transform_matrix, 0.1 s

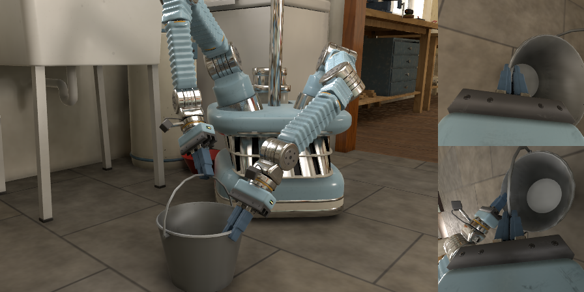R 539 -272 262, 61 23 -76, -47 -67 -58, 6. L 655 -215 150, 36 -55 -76, -70 -70 17, 8. Camera 1523 -282 548, -98 4 -21, 4 100 0
right matrix: 0.637 -0.466 0.613 0.539 -0.707 -0.670 0.226 -0.272 0.306 -0.578 -0.757 0.262; gripper: 0.006
left matrix: 0.621 -0.696 0.360 0.655 -0.465 -0.698 -0.545 -0.215 0.631 0.171 -0.757 0.150; gripper: 0.008

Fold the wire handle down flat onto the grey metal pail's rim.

right matrix: 0.589 -0.400 0.702 0.522 -0.755 -0.583 0.302 -0.290 0.288 -0.707 -0.645 0.253
left matrix: 0.621 -0.695 0.362 0.655 -0.464 -0.698 -0.545 -0.215 0.632 0.171 -0.756 0.151; gripper: 0.005
